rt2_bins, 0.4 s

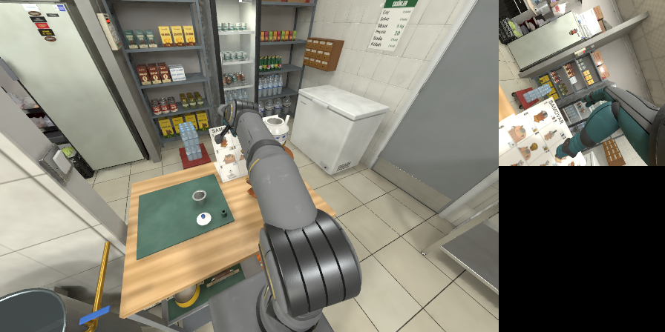R 549 -36 1275, 49 -24 -84, 87 18 46, 81, tips 13 -8 103, 18 87 105, 4 87 105. Base. Camera 16 124 1559, 68 -31 -66, -42 -91 0

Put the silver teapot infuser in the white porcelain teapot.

0 132 158 79 109 142 179 0 128 128 128 128 128 128 128 128 128 128 128 128
